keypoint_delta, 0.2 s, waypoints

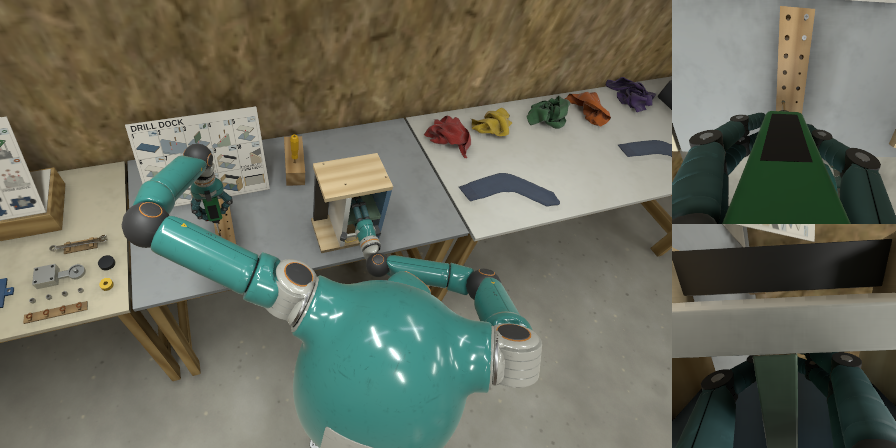R 131 1088 867, -28 0 96, -1 -100 0, 9, tips 0 -14 145, 12 12 146, -12 12 146. L -302 1067 797, 1 100 0, 96 -1 28, 35, tips 0 26 145, 12 -26 146, -12 -26 146. Base. Camera 1235, 5 81 58, 100 -7 0

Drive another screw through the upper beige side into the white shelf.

R500499499500491501500509501t500541470i500467480m500466480 L500501499486500496514500505t500456474i500538482m500536484 B500500500
